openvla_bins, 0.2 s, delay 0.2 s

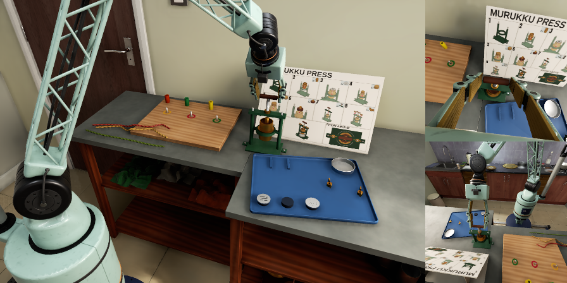R 219 -182 1206, 21 40 89, 94 17 -30, 78. Base. Camera 806, -3 -82 -57

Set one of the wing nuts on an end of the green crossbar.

127 125 122 128 130 129 119 128 128 128
